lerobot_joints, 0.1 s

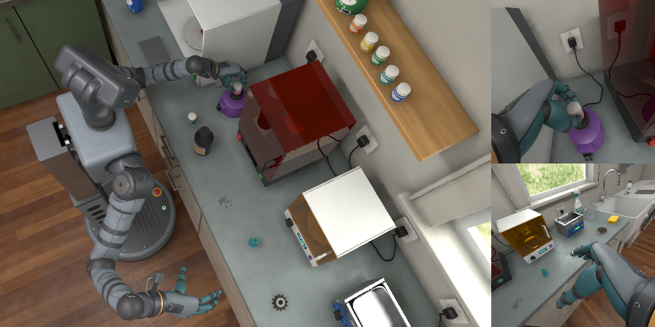R joints -47 29 117 112 -83 97 -148, 120 -503 1126, 61 35 -71, 50 -86 1, 96, tips 15 -12 123, 21 106 124, 4 106 125, -13 107 122, -28 104 102. L joints 35 13 -25 109 11 -87 49, 539 70 1001, 24 -31 -92, -96 -23 -17, 25, tips 15 -26 124, 23 -65 125, 6 -66 125, -10 -43 56, -22 -42 51. Torso joints 762. Camera 51 -564 2347, 26 25 -93, 88 -45 13
{"right_j1.pos": -47.4, "right_j2.pos": 29.1, "right_j3.pos": 117.2, "right_j4.pos": 111.8, "right_j5.pos": -83.2, "right_j6.pos": 97.1, "right_j7.pos": -148.3, "right_grip.pos": 100, "right_thumb_x.pos": 15.0, "right_thumb_y.pos": -12.1, "right_thumb_z.pos": 123.1, "right_index_x.pos": 21.1, "right_index_y.pos": 105.7, "right_index_z.pos": 124.2, "right_middle_x.pos": 4.0, "right_middle_y.pos": 106.3, "right_middle_z.pos": 125.3, "right_ring_x.pos": -12.5, "right_ring_y.pos": 106.7, "right_ring_z.pos": 121.6, "right_little_x.pos": -28.1, "right_little_y.pos": 104.4, "right_little_z.pos": 102.2, "left_j1.pos": 35.2, "left_j2.pos": 13.1, "left_j3.pos": -24.8, "left_j4.pos": 109.2, "left_j5.pos": 10.6, "left_j6.pos": -86.6, "left_j7.pos": 49.2, "left_grip.pos": 26, "left_thumb_x.pos": 15.0, "left_thumb_y.pos": -26.1, "left_thumb_z.pos": 124.2, "left_index_x.pos": 23.4, "left_index_y.pos": -65.0, "left_index_z.pos": 125.1, "left_middle_x.pos": 6.2, "left_middle_y.pos": -66.3, "left_middle_z.pos": 125.5, "left_ring_x.pos": -10.5, "left_ring_y.pos": -43.1, "left_ring_z.pos": 55.6, "left_little_x.pos": -22.0, "left_little_y.pos": -41.8, "left_little_z.pos": 50.7, "t1.pos": 761.6}

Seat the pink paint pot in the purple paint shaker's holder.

{"right_j1.pos": -47.4, "right_j2.pos": 29.1, "right_j3.pos": 117.2, "right_j4.pos": 111.8, "right_j5.pos": -83.2, "right_j6.pos": 97.1, "right_j7.pos": -148.3, "right_grip.pos": 100, "right_thumb_x.pos": 14.9, "right_thumb_y.pos": -12.0, "right_thumb_z.pos": 123.1, "right_index_x.pos": 21.1, "right_index_y.pos": 105.6, "right_index_z.pos": 124.3, "right_middle_x.pos": 3.9, "right_middle_y.pos": 106.3, "right_middle_z.pos": 125.3, "right_ring_x.pos": -12.6, "right_ring_y.pos": 106.7, "right_ring_z.pos": 121.6, "right_little_x.pos": -28.2, "right_little_y.pos": 104.3, "right_little_z.pos": 102.2, "left_j1.pos": 34.2, "left_j2.pos": 13.1, "left_j3.pos": -25.2, "left_j4.pos": 108.1, "left_j5.pos": 10.3, "left_j6.pos": -85.4, "left_j7.pos": 49.1, "left_grip.pos": 10, "left_thumb_x.pos": 15.5, "left_thumb_y.pos": -43.0, "left_thumb_z.pos": 119.3, "left_index_x.pos": 22.5, "left_index_y.pos": -58.4, "left_index_z.pos": 123.3, "left_middle_x.pos": 5.5, "left_middle_y.pos": -57.5, "left_middle_z.pos": 122.6, "left_ring_x.pos": -10.7, "left_ring_y.pos": -43.5, "left_ring_z.pos": 55.4, "left_little_x.pos": -21.6, "left_little_y.pos": -41.7, "left_little_z.pos": 50.7, "t1.pos": 761.6}
